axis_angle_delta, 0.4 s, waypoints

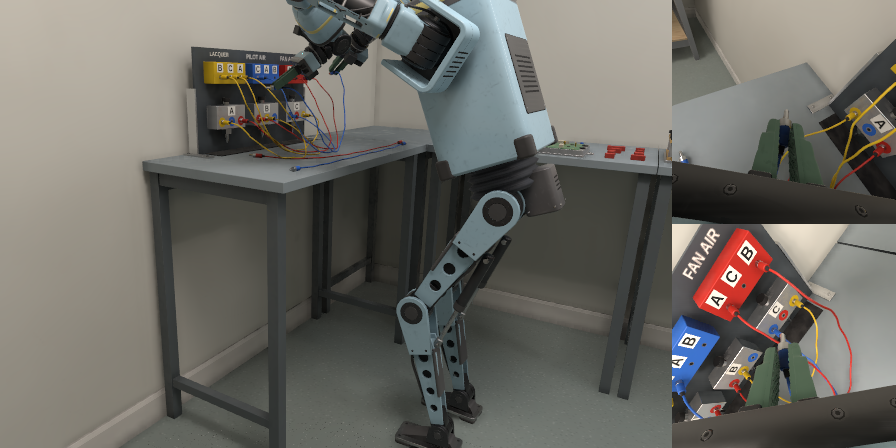R 533 -150 1118, 75 -20 -63, -53 -76 -39, 11. L 485 236 1071, 55 57 -61, 75 -66 7, 11. Base. Camera -444 1465 1107, 49 -83 -28, -86 -52 3

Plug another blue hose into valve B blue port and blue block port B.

right position: 4.5 7.3 -0.1; rotation: 0.32 -0.27 0.91 17.2; gripper: 0.0
left position: 3.6 -6.6 3.2; rotation: -0.11 -0.10 -0.99 11.7; gripper: 0.0
